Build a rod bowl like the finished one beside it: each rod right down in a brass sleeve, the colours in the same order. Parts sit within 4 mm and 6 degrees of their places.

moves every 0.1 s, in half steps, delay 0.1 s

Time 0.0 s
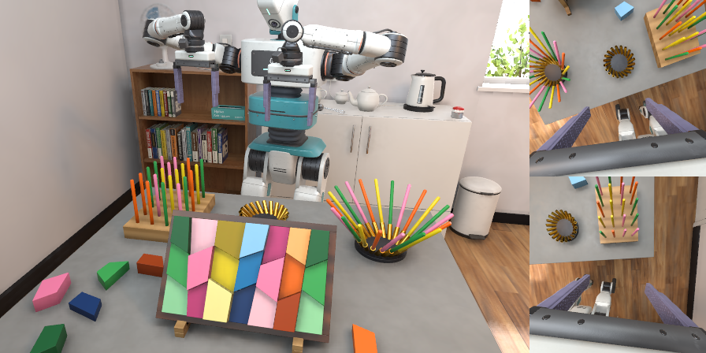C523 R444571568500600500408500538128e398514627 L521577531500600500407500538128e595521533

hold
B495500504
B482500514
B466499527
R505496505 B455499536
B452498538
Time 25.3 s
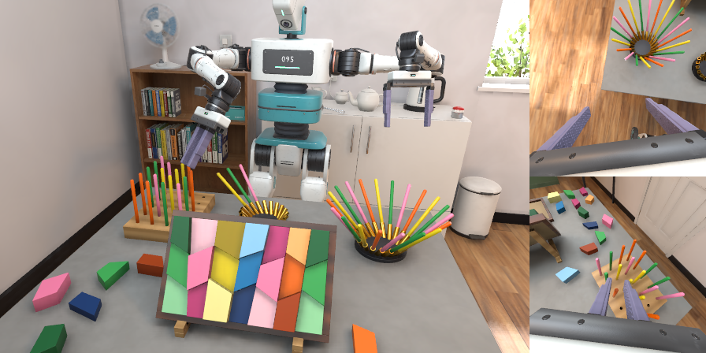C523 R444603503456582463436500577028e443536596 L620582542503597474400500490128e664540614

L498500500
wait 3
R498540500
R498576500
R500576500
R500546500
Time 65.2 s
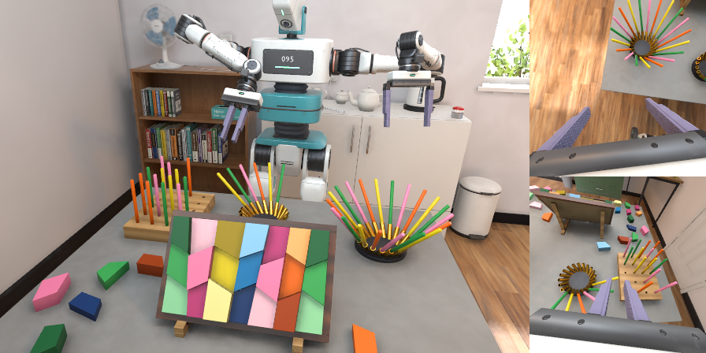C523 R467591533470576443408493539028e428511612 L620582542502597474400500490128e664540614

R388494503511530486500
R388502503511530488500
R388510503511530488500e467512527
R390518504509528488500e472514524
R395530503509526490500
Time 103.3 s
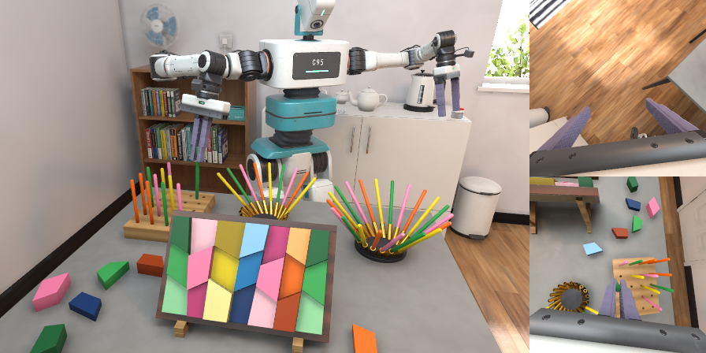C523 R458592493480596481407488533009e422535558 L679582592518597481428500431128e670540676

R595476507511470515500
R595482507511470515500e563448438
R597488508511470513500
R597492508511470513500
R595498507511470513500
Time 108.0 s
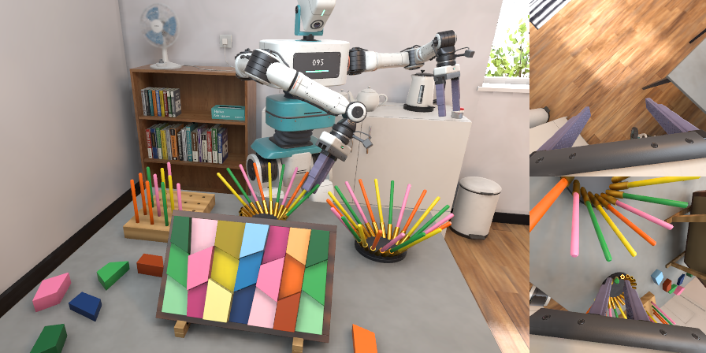C523 R534618501454586477440451437028e494530524 L679582592518597481427500431128e670540676

R419434504489524483500
R412438499487526483500
R409444494487526483500
R406450489487526483500
R403456484486528480500
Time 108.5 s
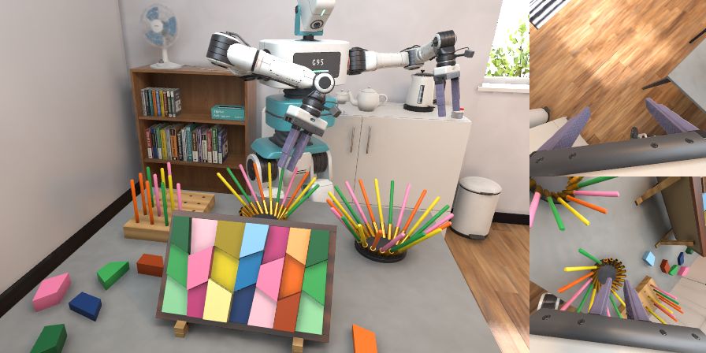C523 R512601501464590476421457458028e461522529 L679582592518597481427500431128e670540676

R402462482486528480500
R400468479486528482500
R399472475486528482500
R399478473486528482500
R398486471486528480500
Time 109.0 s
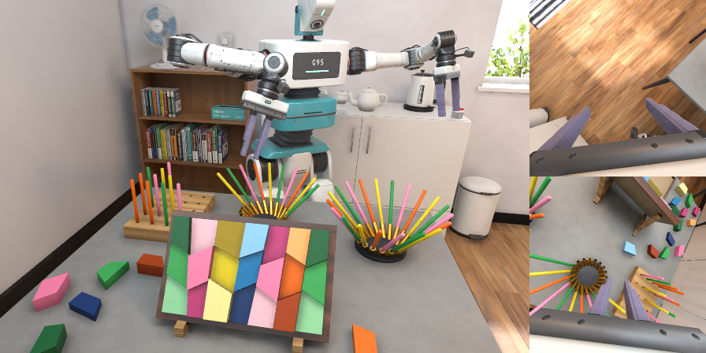C523 R485592495474593472406470486028e432528547 L679582592518597481427500431128e670540676

R398494469486528482500
R397500466486526482500
R400510463486526482500
R400520461486526482500
R406534460487524485500
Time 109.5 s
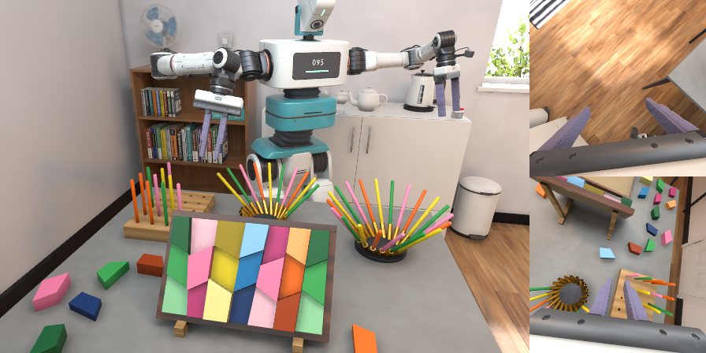C523 R458592486484592465402488513028e417541565 L679582592518597481427500431128e670540676

R416546463489522487500
R442548475490516490500e489524530
R470542487492510492500e496522520
R489522493
R498506498498502500500
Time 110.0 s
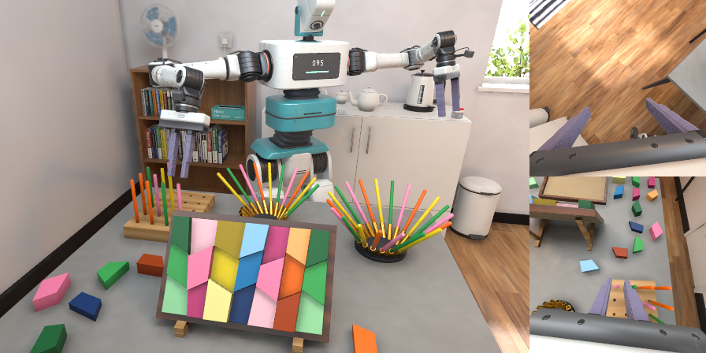C523 R441603479488591459404500529028e414546572 L679582591518597481427500431128e670540675

R500502500
hold
R500506500
R502540500
R502572500
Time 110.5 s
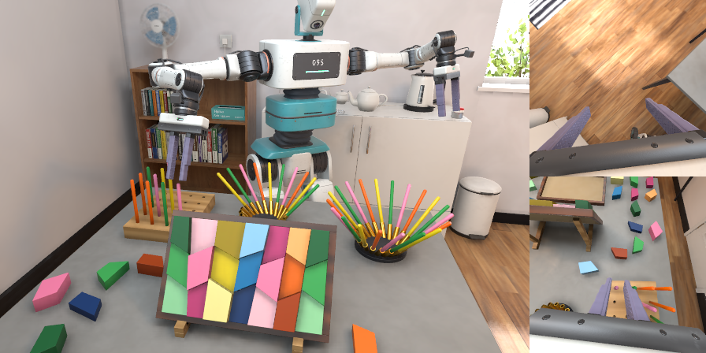C523 R441605478488590459404500529028e414546572 L679582592518597481427500431128e670540676

R500568500
R500546500
R500524500
hold
hold
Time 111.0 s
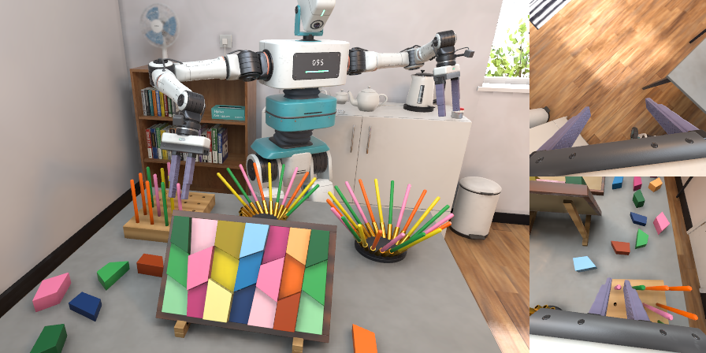C523 R441618478488590459404500529028e415545571 L679582592518597481427500431128e670540676

R500498500500500500472
hold
R500500500
hold
hold
hold
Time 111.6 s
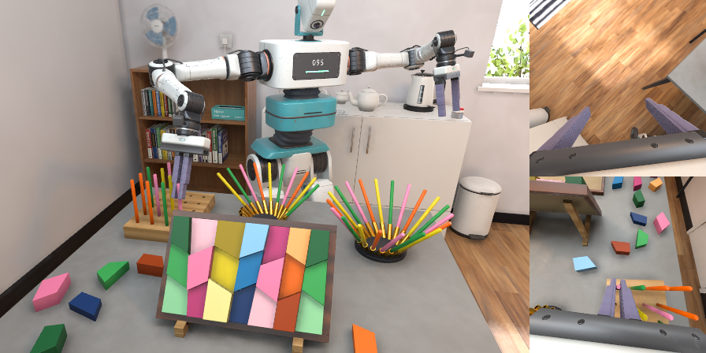C523 R441618478488590459404500529009e415545571 L679582592518597481427500431128e670540676

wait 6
R498488502
R498472502
R500448500
R506434499502498502500
R530434503505494507500
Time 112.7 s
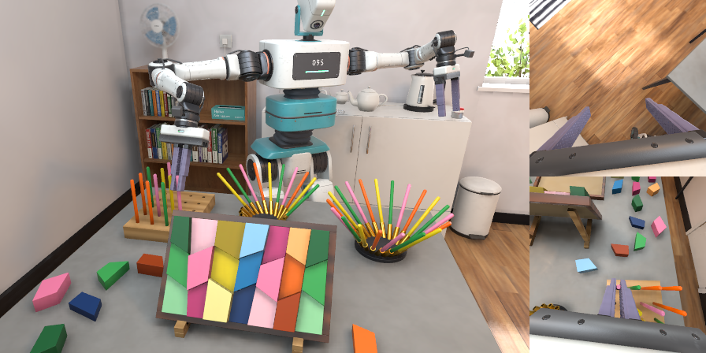C523 R442608479488591459404500528009e414546572 L679582592518597481427500431128e670540676

R556442505508490512500
R579454506511488517500
R590464508512486519500
R597472508512484519500
R597478508512484519500
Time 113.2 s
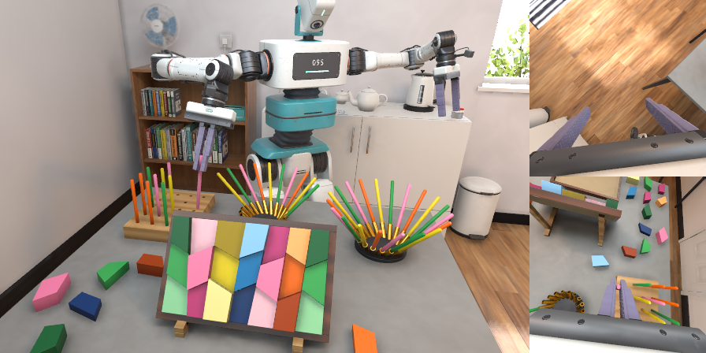C523 R462596481478591465403483516009e423536556 L679582592518597481428500431128e670540675

R599482508512484519500e568448425
R599488506512482519500
R600492504512482519500
R600498504512484519500
R600500504510484519500
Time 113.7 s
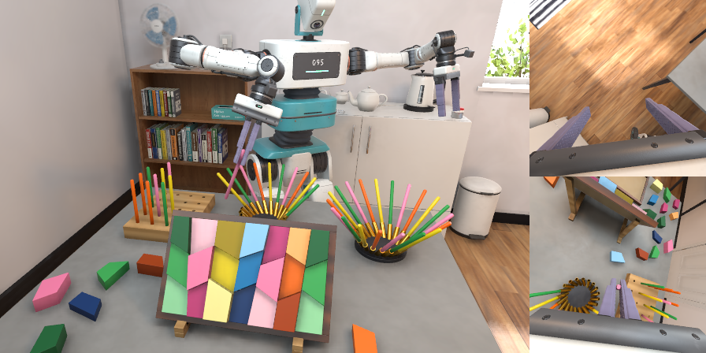C523 R489593482465589471407463498009e446525536 L679582592518597481428500431128e670540675

R602502505511484517500
R600508504511484517500
R600512504510484519500
R600516504510484519500e625500475
R598520504509484516500
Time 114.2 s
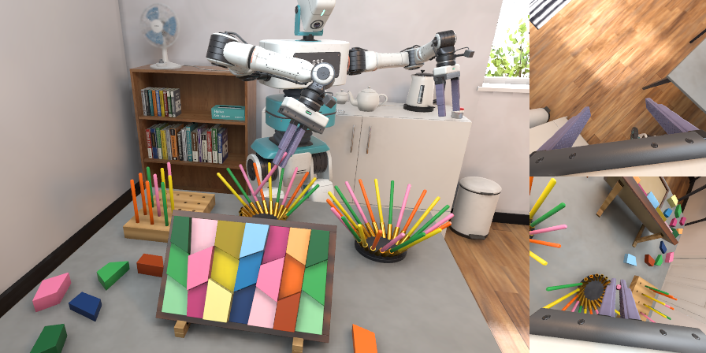C523 R516595484454585475416449481009e478523525 L679582591518597481428500431128e670540675

R596526501507486514500
R594534501508490510500
R586550499505494505500
R570564498
R537562498
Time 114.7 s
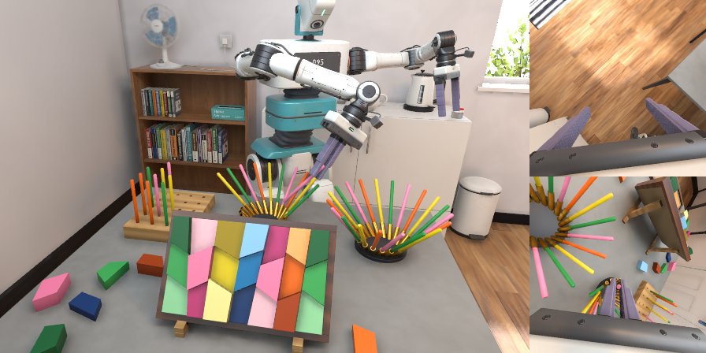C523 R540607484448582476423443471009e507532526 L679582592518597481428500431128e670540676

R508548500
R498526500
R498508500
hold
hold
R487514503
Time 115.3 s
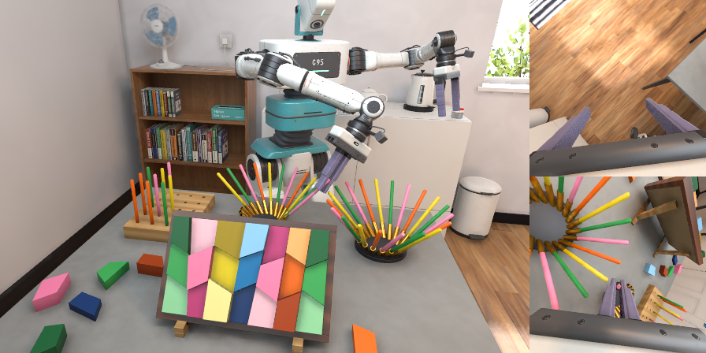C523 R541613484449582475423443471009e509536526 L679582592518597481427500431128e670540676

R474526504
R476526505
R483520504
R482522506
R478528505
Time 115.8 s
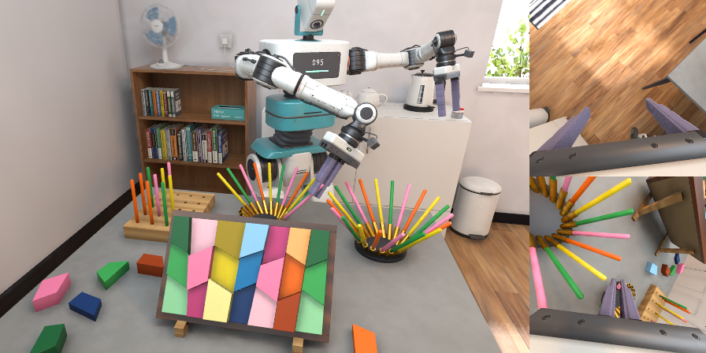C523 R536619485449582475423443471009e504538525 L679582592518597481427500431128e670540676

R478526505
R485520505
R491510502
hold
hold
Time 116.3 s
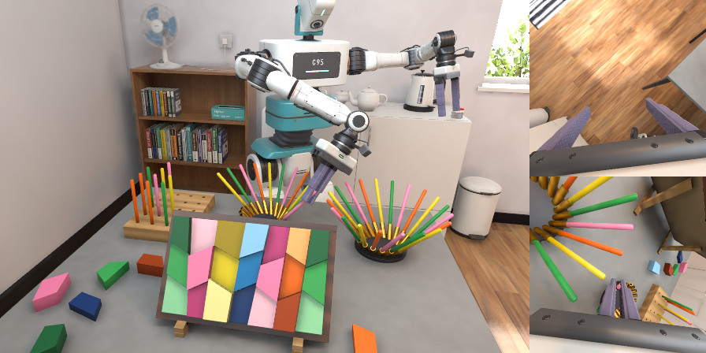C523 R532624486449582475423443471009e501539524 L679582592518597481428500431128e670540676

R498504502500500500519
hold
hold
hold
R502494500
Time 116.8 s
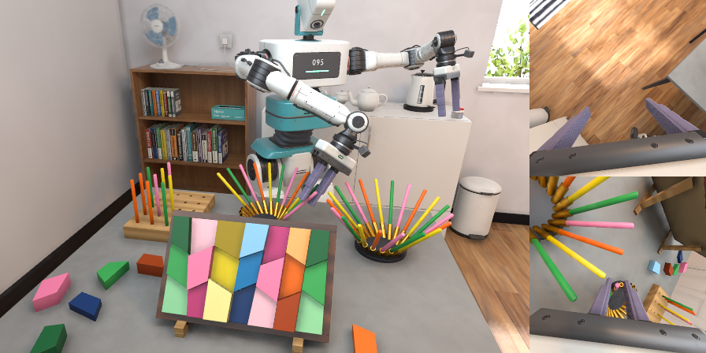C523 R532624487449582475423443472028e501539524 L679582591518597481427500431128e670540676

R513478505498502498500
R526458512497504495500
R537434519495506493500
R536416523494508490500
R498412518494510488500
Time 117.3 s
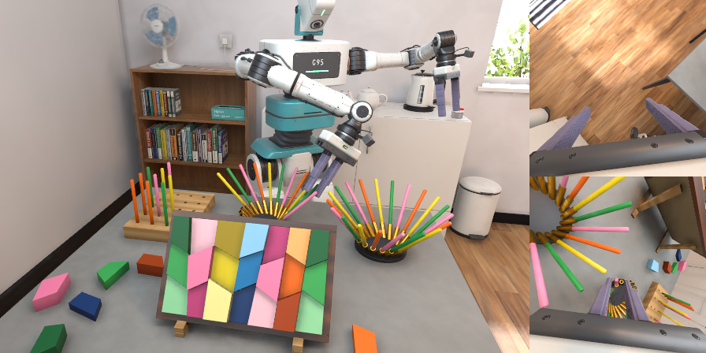C523 R538613489451584474420446476028e501532525 L679582591518597481427500431128e670540676

R455418510494510488500
R423434503494512488500
R410448498494512488500
R402460496492510488500
R400468496492512488500e386482525
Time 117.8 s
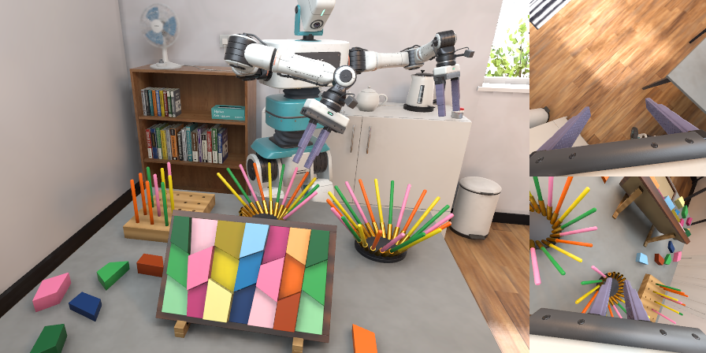C523 R522594491459587473412455487028e474522526 L679582591518597481427500431128e670540676

R398476495494512488500
R397480493492512488500
R395486491492512488500
R395490493492512488500
R395494493492512488500
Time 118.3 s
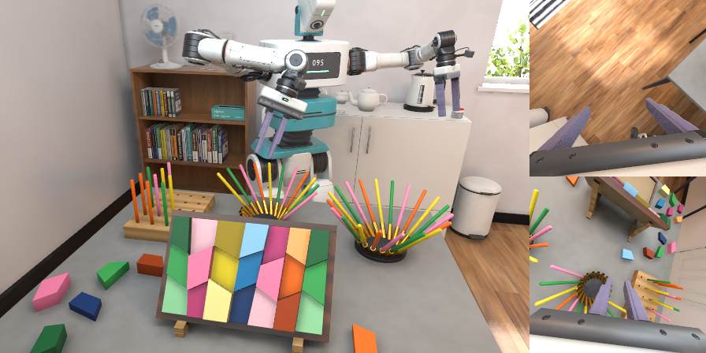C523 R495589489468590470406466500028e444524538 L679582592518597481427500431128e670540676

R395498493492512488500
R395502491493512486500
R395504491493512486500
R395508493492512488500
R395512491492510490500
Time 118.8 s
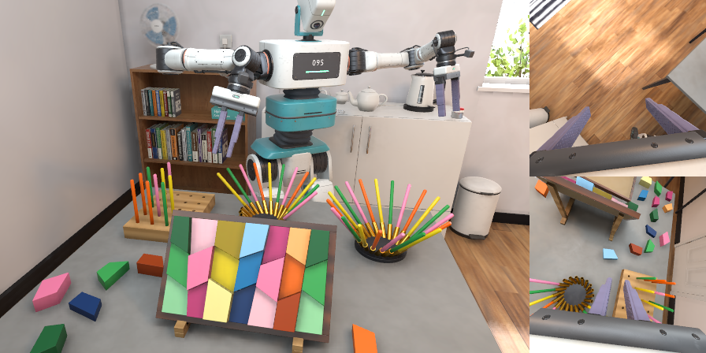C523 R466589487477591467403479512028e422536558 L679582592518597481427500431128e670540676

R395518491492510490500
R397522491492512488500
R399524492492512488500
R399528492492510490500e480540561
R399534492492508490500e486540554
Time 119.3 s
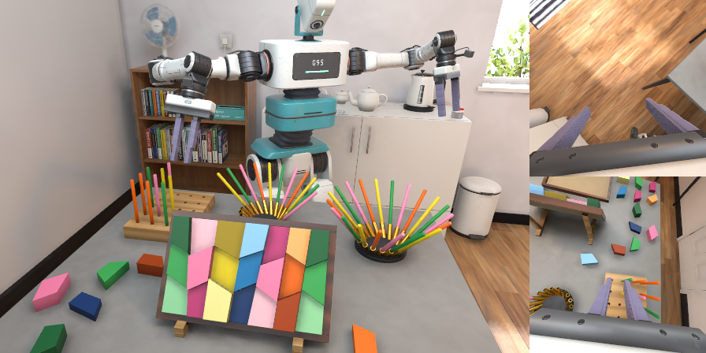C523 R438594484483591463403492523028e413547576 L679582592518597481427500431128e670540676

R408538491494508490500e490530545
R428534494495508493500e496522526
R454528496497506495500e498514518
R478514497
R494506501
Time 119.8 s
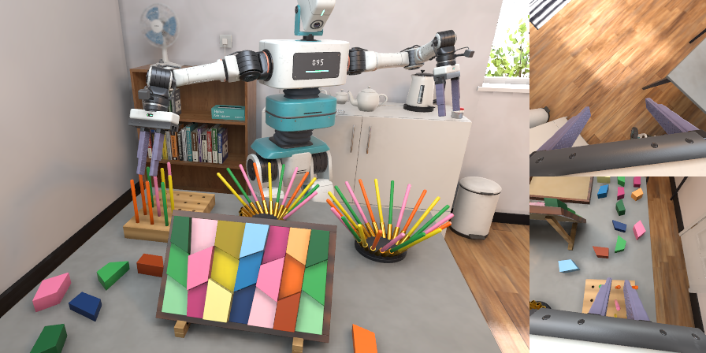C523 R419603483488591460404500529028e412553583 L679582591518597481427500431128e670540676

hold
hold
hold
hold
R500538500
R500574500
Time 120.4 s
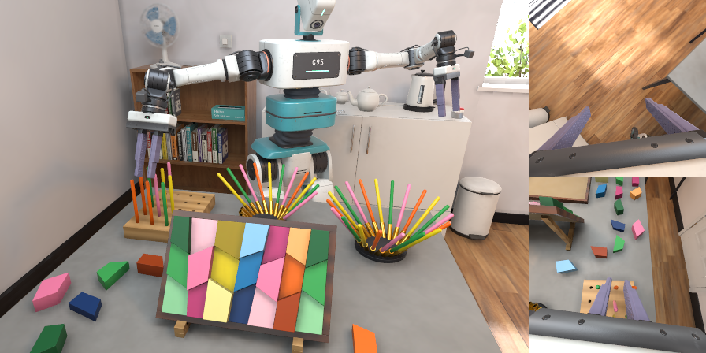C523 R419604482488591459404500529028e412552583 L679582592518597481427500431128e670540676

R500574500
R500548500
R500522500
Re502510502
hold
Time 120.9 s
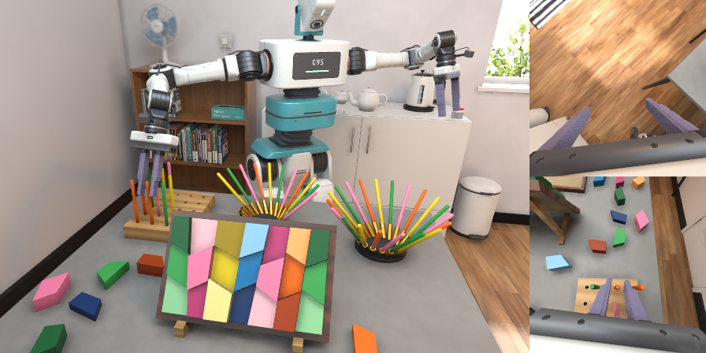C523 R418618483488591460404500529028e412553583 L679582592518597481427500431128e670539676

R500500500498500500472
hold
R500500500500500500500
hold
hold
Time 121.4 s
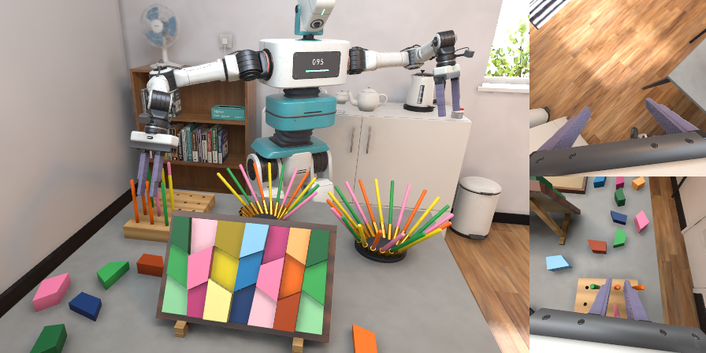C523 R418618483488590459404500529022e412553584 L679582592518597481427500431128e670539676

hold
hold
hold
R500486500
R500470500
R500450500
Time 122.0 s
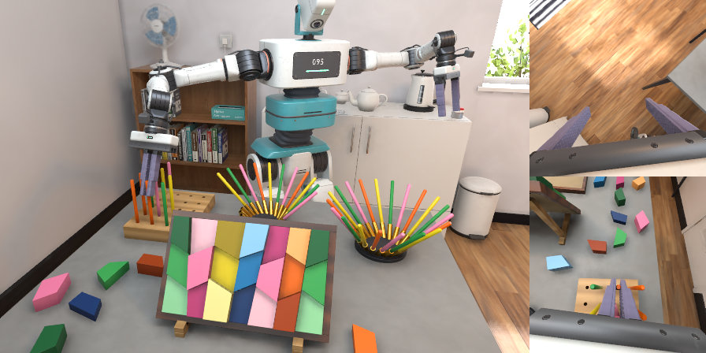C523 R419616482488590459404500529009e412553584 L679582591518597481427500431128e670539676

R506436501
R529432509
R556438517e502502492
R578448520
R590456520
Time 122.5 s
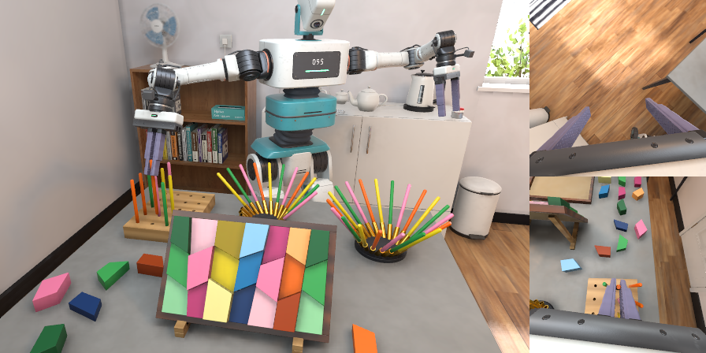C523 R427599485487590459404500529009e412552582 L679582592518597481428500431128e670540676

R597462516502498500500
R598468510506496501500
R600476502509492506500
R602482494512488509500
R603484490514488511500
